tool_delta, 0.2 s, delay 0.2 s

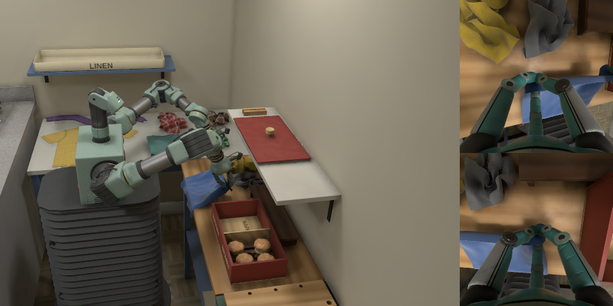R 41 1058 1636, 36 92 17, -25 26 -93, 0, tips 0 -5 148, 5 3 148, -6 7 149. L -3 1057 1827, 43 89 -16, 58 -41 -70, 0, tips 0 4 147, 6 -4 148, -7 -6 148. Base. Camera 1156, 2 49 87, 100 -4 0

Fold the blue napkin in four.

R512493506502503500535t500525483i470484475m531479474 L514506507499503500532t500476484i472517476m529519476 B500500500
